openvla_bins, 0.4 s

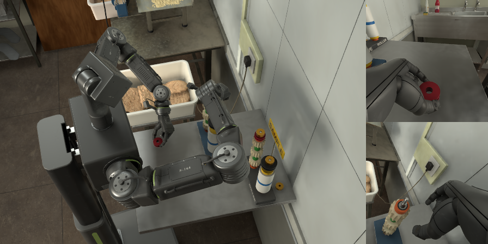R 121 -86 1536, -9 46 88, 63 -66 41, 29, tips 12 11 104, 12 68 105, 5 37 62, -9 34 55, -18 33 50. L -105 81 1695, -43 81 40, -67 -58 46, 21, tips 13 -16 104, 13 -63 105, 6 -37 56, -8 -34 50, -18 -33 45. Base. Camera 1476, -4 -59 -81

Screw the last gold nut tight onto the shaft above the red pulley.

159 171 72 128 130 114 92 128 128 128 128 128 128 128 128 128 128 128 128 128 128 128 166 82 86 128 113 107 18 128 123 127 128 132 127 128 127 126 129 127 127 128 127 127 128 128 128
